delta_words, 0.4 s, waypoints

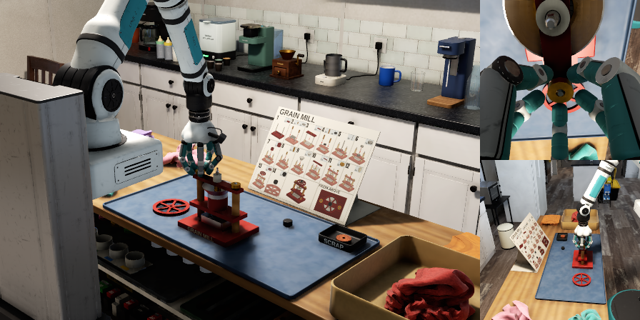R -114 628 1673, 0 100 0, -98 0 21, 34, tips 0 -25 146, 24 -8 146, 15 20 147, -15 20 146, -24 -8 146. Base. Camera 804, 0 34 94, 100 0 0

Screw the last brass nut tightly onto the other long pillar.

R right 0 ccw 50 close 6t500504500i497501500m497496500r502497500l504501500
